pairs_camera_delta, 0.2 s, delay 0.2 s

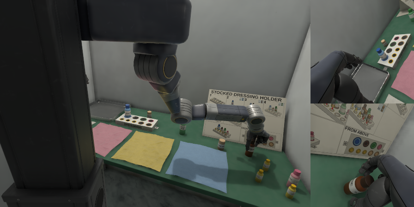R 490 215 818, -3 93 36, 81 -19 55, 56, tips 15 11 125, 23 82 125, 7 83 125, -10 40 66, -22 39 59. L -456 -105 938, 18 85 49, -79 42 -44, 96, tips 15 12 123, 21 -106 124, 4 -106 125, -13 -107 122, -28 -104 102. Base. Camera 541, 3 -93 -36

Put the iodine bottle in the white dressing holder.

R: position x=+0 y=+1 z=+0 rotation rx=+0.1 ry=+0.1 rz=-0.1 grip=-10 thumb thumb_x=+0 thumb_y=+5 thumb_z=+0 index index_x=+0 index_y=-5 index_z=+0 middle middle_x=+0 middle_y=-5 middle_z=+0 ring ring_x=+0 ring_y=+0 ring_z=+0 little little_x=+0 little_y=+0 little_z=+0 | L: position x=+0 y=+0 z=+0
